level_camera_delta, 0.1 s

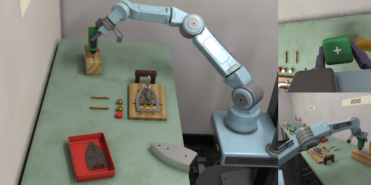R -156 977 1872, -68 73 -11, -16 0 99, 55. Base. Camera 1165, 3 56 83, 100 -6 0

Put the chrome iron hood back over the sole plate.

R500501501500500500504 B500500500
